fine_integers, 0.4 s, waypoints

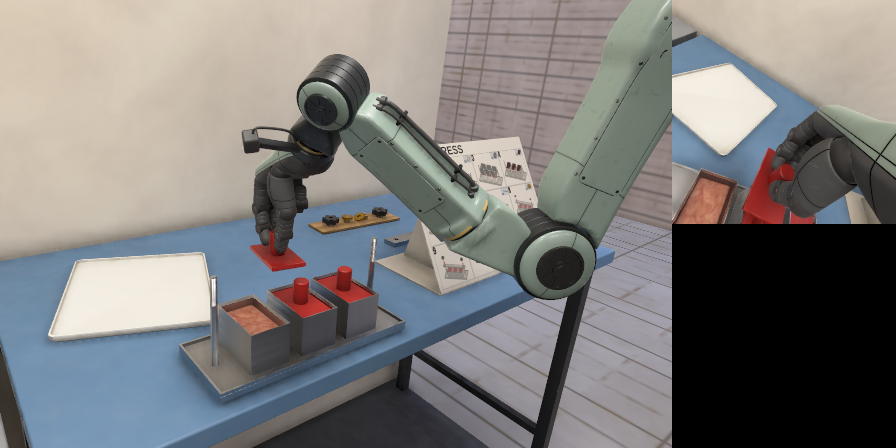R 441 316 169, 2 0 -100, 98 -18 2, 13, tips 20 40 148, 31 71 149, 8 73 149, -14 52 67. Base. Camera -175 680 448, 75 -58 -33, -59 -80 6
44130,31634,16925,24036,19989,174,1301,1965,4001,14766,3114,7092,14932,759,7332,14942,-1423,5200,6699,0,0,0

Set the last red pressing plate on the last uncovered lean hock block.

39896,37430,14756,21975,22375,131,42,2168,6009,14067,2906,6046,14559,746,6084,14391,-1375,5144,6745,-21,-2,-1
